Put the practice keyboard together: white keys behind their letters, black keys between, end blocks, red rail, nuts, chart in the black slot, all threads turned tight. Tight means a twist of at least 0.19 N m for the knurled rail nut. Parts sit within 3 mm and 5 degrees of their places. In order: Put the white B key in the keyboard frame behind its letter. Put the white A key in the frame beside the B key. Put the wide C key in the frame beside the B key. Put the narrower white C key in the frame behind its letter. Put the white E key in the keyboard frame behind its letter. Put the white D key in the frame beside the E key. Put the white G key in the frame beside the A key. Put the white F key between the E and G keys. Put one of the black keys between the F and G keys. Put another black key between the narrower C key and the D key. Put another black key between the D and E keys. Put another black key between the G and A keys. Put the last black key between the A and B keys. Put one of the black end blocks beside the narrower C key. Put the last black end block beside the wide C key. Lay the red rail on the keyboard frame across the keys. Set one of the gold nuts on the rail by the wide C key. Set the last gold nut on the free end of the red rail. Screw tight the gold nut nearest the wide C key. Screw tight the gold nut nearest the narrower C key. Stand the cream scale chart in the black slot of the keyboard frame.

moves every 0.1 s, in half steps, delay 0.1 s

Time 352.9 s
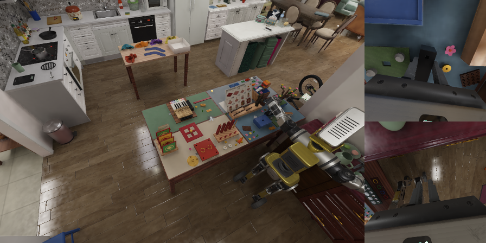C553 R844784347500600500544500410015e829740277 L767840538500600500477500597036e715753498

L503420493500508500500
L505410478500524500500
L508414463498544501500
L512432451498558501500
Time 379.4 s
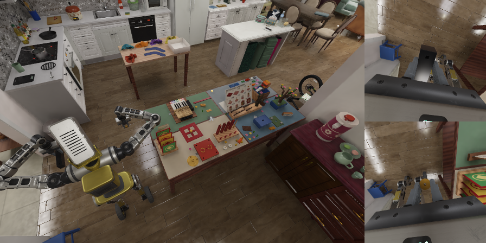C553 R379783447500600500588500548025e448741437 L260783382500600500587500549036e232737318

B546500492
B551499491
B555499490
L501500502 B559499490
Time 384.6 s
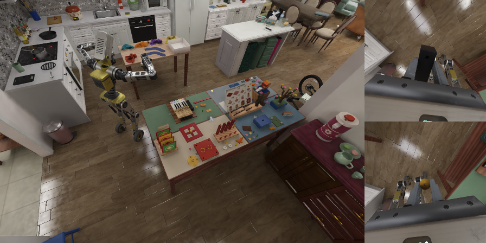C553 R408783641500600500586500449025e434741574 L292784710500600500587500450036e226737705

B573494415
B574494415
B574494415
B573494416
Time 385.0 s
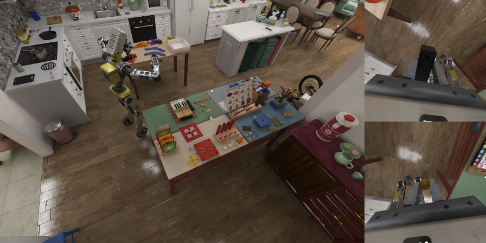C553 R435783639500600500570500429025e443741567 L341783736500600500571500429036e276737748

B572494417
L501498497 B571495418
B570495419
B569495421
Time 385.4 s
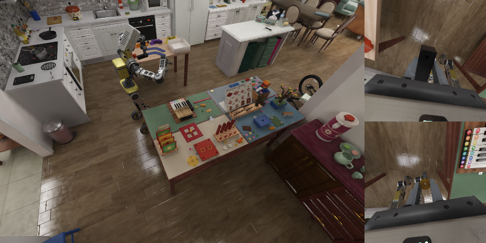C553 R460783630500600500550500413025e450741558 L393783747500600500550500414036e334737775

B567495424
L499498498 B564496427
B561496429
B559496432
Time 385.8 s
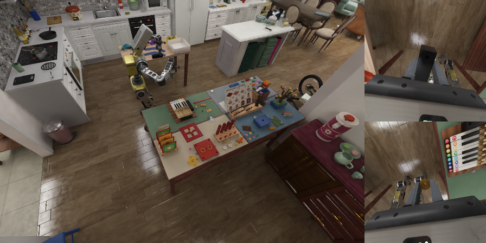C553 R481784617500600500528500404025e454741550 L443784746500600500529500404036e390737787

B556497436
B553497439
B549497443
B545498448
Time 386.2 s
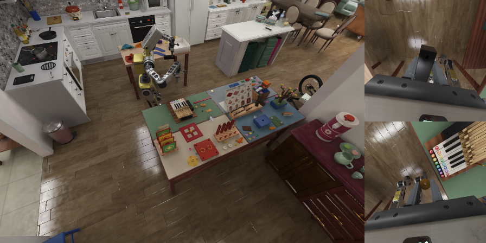C553 R495783602500600500509500400025e456741542 L483784736500600500510500400036e437737787

B542499452
B538499457
B533499462
L498498501 B529499467
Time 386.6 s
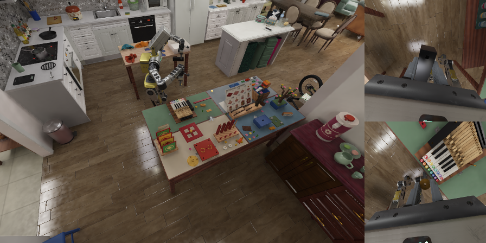C553 R504784590500600500495500400025e456741536 L511784725500600500496500400036e471737782

R498498501 L497498502 B525499472
B520499477
B515500482
R500500500 B510500488
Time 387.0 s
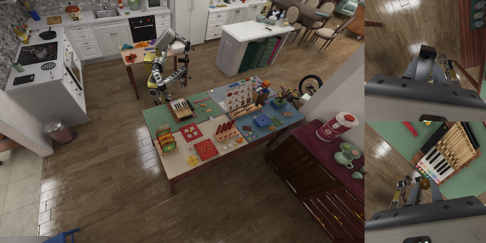C553 R508784582500600500487500401025e456741533 L526784716500600500488500401036e489737777

B506500494
hold
L498498501
R498498501
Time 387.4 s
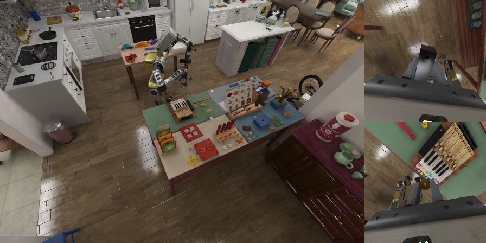C553 R509784581500600500485500401025e456741532 L528784714500600500486500401036e491737776

hold
hold
hold
B500500496
B500500488
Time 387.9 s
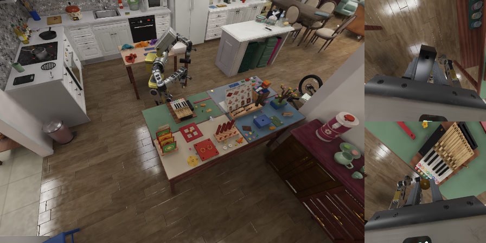C553 R508783581500600500485500401025e456741532 L528783714500600500486500401036e492737776

B501500479
R499500498 B502500470
B502500461
R499500498 L501498497 B502500453
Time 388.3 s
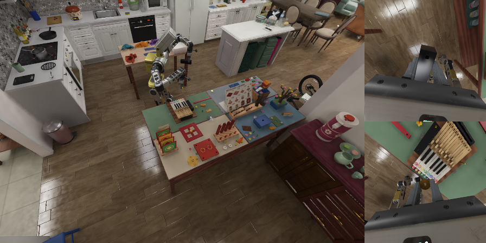C553 R503783575500600500478500402025e445741531 L532783707500600500479500402036e502737770

B503500446
B503500439
B504500433
B504500429
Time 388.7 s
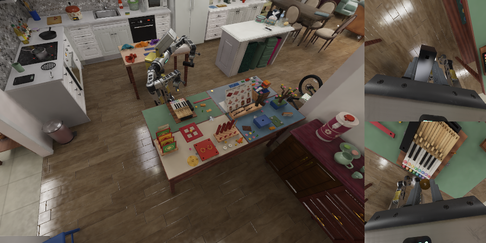C553 R488783564500600500461500408025e422741530 L540783688500600500462500407036e522737755

B504499425
R497500499 L500500500 B504499422
R497500499 B504500420
B504500420
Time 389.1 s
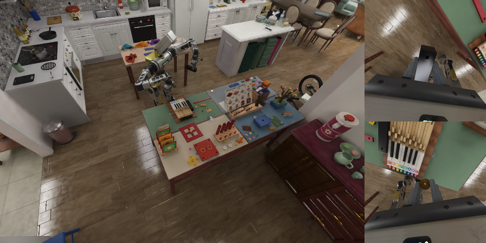C553 R466783553500600500441500419025e393741535 L545783662500600500442500419036e544737730

B504500420
B504500422
B503499424
B503499427
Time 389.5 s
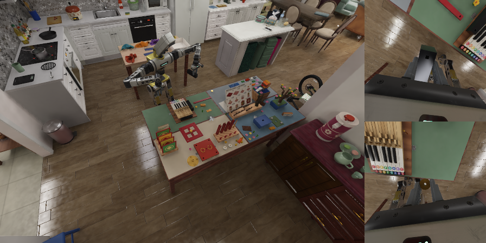C553 R440783547500600500423500436025e366741548 L544783634500600500424500435036e559737701

B503500432
B504500437
B503500444
B502500451
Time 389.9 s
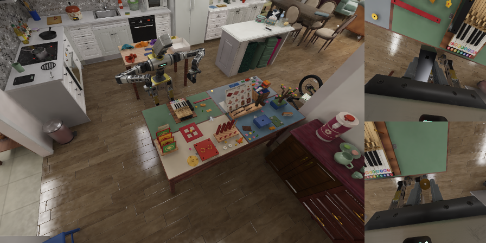C553 R419783548500600500412500453025e347741562 L538783611500600500412500452036e566737675

B502500458
B502500466
R502500499 B501500475
L501498502 B501500485
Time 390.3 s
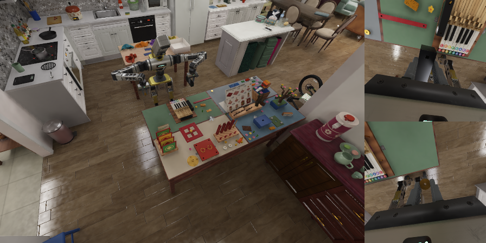C553 R406784550500600500407500464025e337741572 L532783598500600500407500463036e567737660

R503500501 L500498504 B501500494
hold
hold
hold
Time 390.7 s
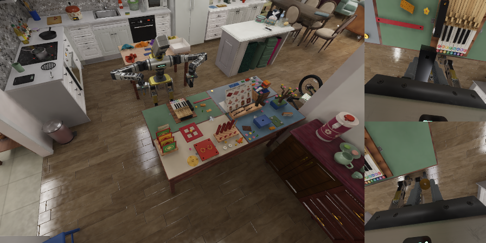C553 R405784550500600500406500465025e337741573 L531783597500600500406500465036e567737659

hold
hold
L492504491
L483508480
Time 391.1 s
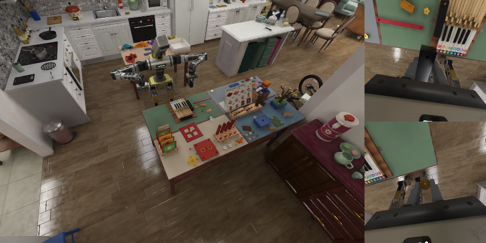C553 R405784550500600500406500465025e337741573 L530784596500600500406500465036e567737658

L472516461
L460526445500498500500
L449532430
L445534424500498500500
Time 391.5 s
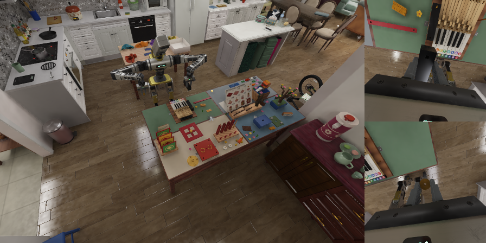C553 R405784550500600500406500465025e337741573 L522789585500600500407500464036e564736643

L442534423e462494406
L441534421498498501500
L441534421498498501500
L441534421500498500500
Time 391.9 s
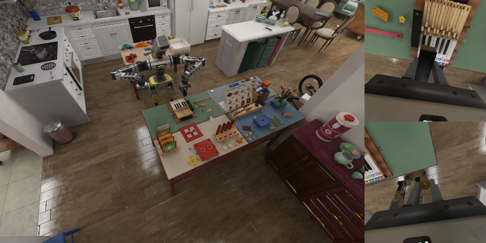C553 R404784550500600500406500465025e337741573 L509797568500600500407500462036e555736623

L441534421500498500500
L443534420
L443534420498498501500e431518432
L444534422498496501500e423518434
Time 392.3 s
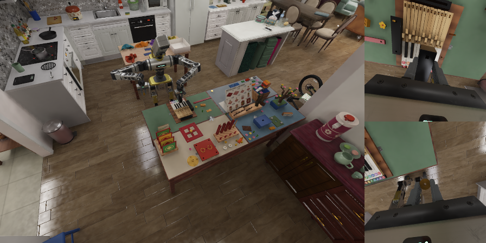C553 R405783550500600500406500465025e337741573 L496805550500600501408500461036e541740606

L445536424
L447538427
L457544440
L469550456500498500500
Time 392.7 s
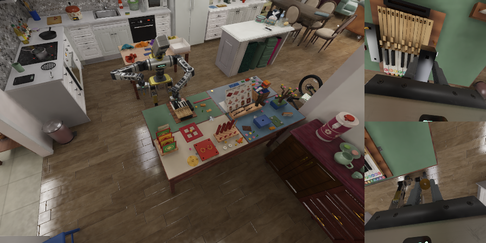C553 R404784550500600500406500465025e337741573 L485814535500600500408500460036e524747595

L484544477
L496530493
L502514499
hold
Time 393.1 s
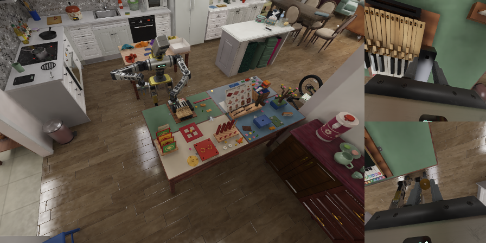C553 R405784550500600500406500465025e337741573 L483822532500600500409500459036e519752593

hold
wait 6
L500500500
L497502502500502500500
L497506502
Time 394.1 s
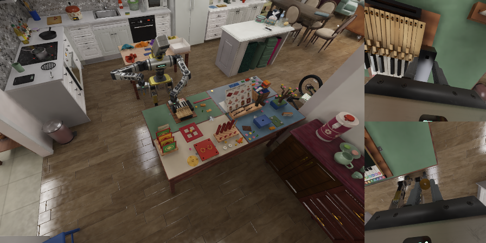C553 R405784550500600500406500465025e337741573 L483822532500600500409500460036e519752593

L497508502
L498508501
L500508500
L500510500
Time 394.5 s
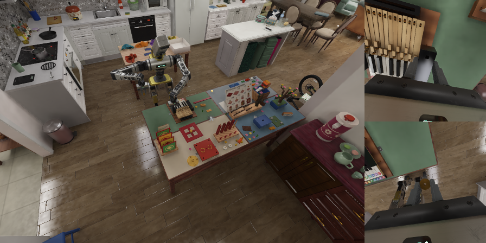C553 R405784550500600500406500465025e337741573 L482824532500600500408500460036e519753593

L500510500
L500510500
L500510500
L500510500
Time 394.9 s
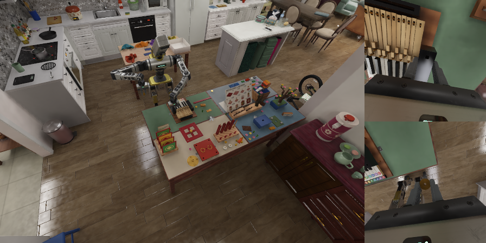C553 R405784550500600500406500465025e337741573 L482827532500600500408500460036e518755593

L500508500
L498508501
L498508501
L500510500
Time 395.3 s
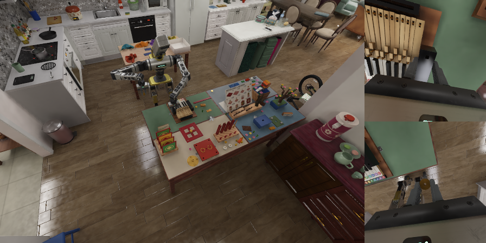C553 R405784550500600500406500465025e337741573 L482829532500600500408500460036e518756593

L500510500
L500510500
L500508500e497498499
L500508500
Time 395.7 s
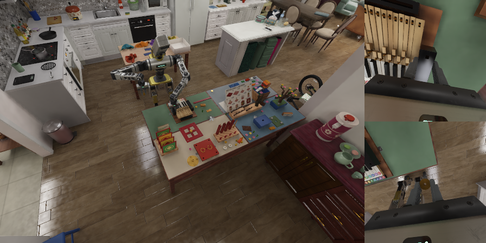C553 R405784550500600500406500465025e337741573 L482831532500600500408500460036e517757593

L500508500
L500510500
L500510500
L500510500
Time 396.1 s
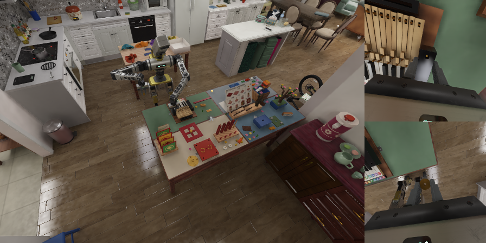C553 R405784550500600500406500465025e337741573 L482834532500600500408500460036e516758593

L500508500
L500508500
L501510502
L499510503
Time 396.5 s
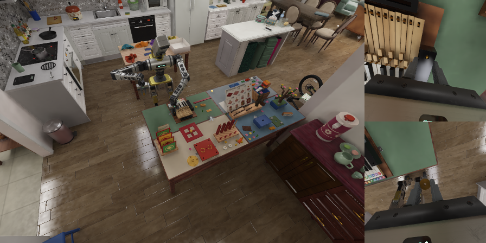C553 R405784550500600500406500465025e337741573 L482836532500600500408500460036e516760593

L500510500
L500508500
L500508500
L500508500
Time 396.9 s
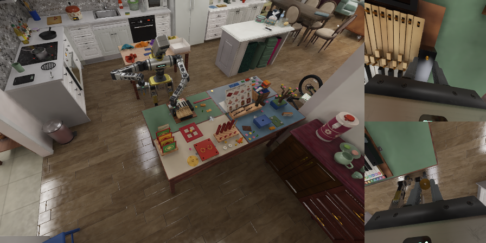C553 R405784550500600500406500465025e337741573 L482838532500600500408500460036e515761593

L500508500
L498506501
hold
L500502500500500500510
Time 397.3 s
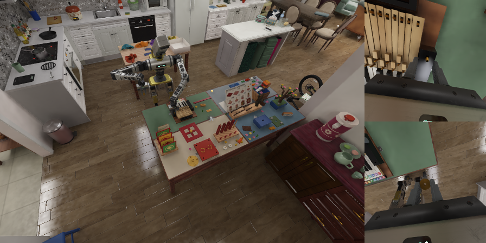C553 R405784550500600500406500465025e337741573 L482839532500600500408500460036e515762593

L500500500500500500507
hold
L500500500
hold
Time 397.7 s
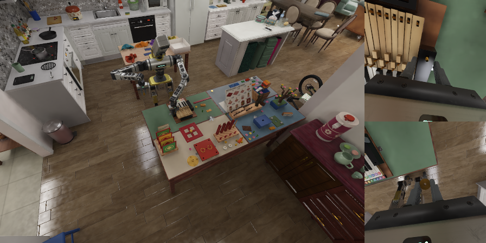C553 R405784550500600500406500465025e337741573 L482839532500600500408500460043e515762593

hold
L500488500
L501470502
L505446504500498500500
L511430510500492500500e531450505
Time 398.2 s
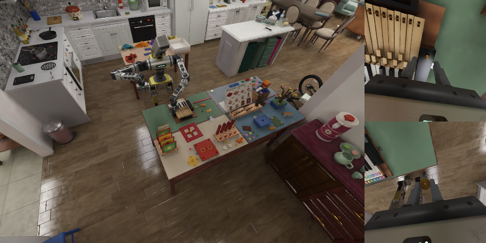C553 R404784550500600500406500465025e337741573 L483833533500600500409500459043e517759593

L530432522500480500500e551450516
L551448539500468500488e574460530
L570472551500458500500e583472541
L581492561501452502500e589482551
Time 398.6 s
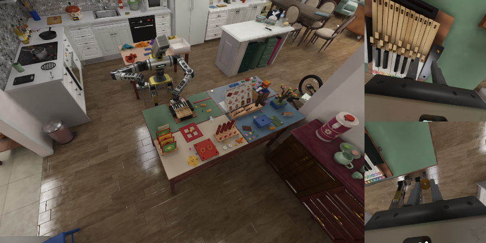C553 R404784550500600500406500465025e337741573 L493822540500600500420500440031e532749599

L585500563501448502500e586488562
Re500500500 L586502565500448500500e579490565
L586502565500448500500e572492569
L586502565500446500500e562492572
